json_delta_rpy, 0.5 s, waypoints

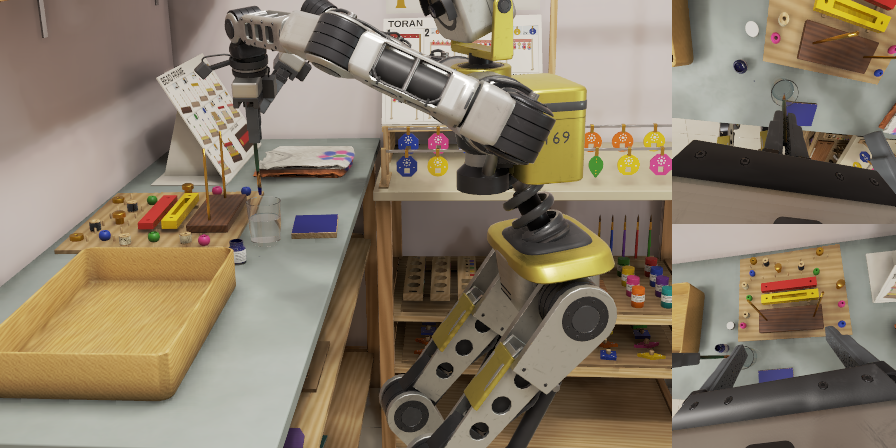R 395 -335 255, 58 -5 -81, -9 -100 0, 110. L 424 -165 223, -3 -17 -98, -26 -95 17, 5. Base. Camera 506 1539 591, -13 -94 -31, -99 14 -4

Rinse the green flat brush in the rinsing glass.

{"left": {"position": {"x": 0.0, "y": 0.1, "z": 0.0}, "grip": 0.00}, "base": {"forward": -0.2, "left": 0.0, "turn_left": 0.0}}
